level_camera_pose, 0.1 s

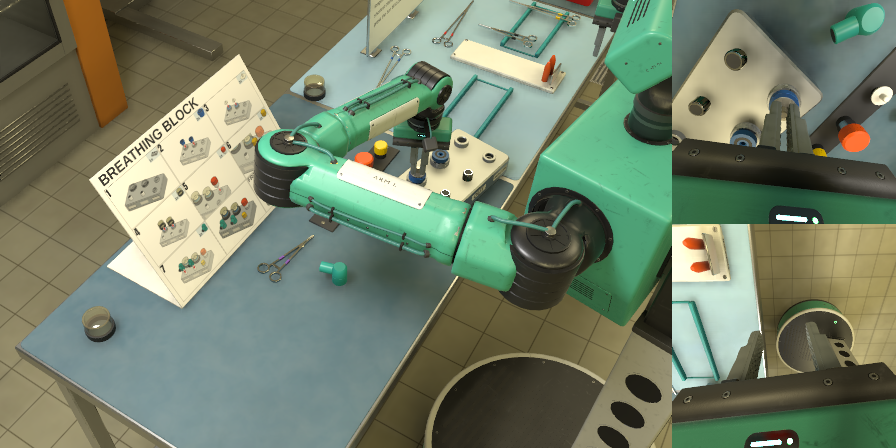R 602 976 1375, 0 100 0, 92 0 -39, 49. L 167 1067 1109, 0 100 0, -99 0 14, 7. Base. Camera 1158, 0 75 67, 100 0 0
R651744594500600500592500461049 L542767527500600500401500514007 B500500500

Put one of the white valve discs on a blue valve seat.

L542768527500600500401500514000
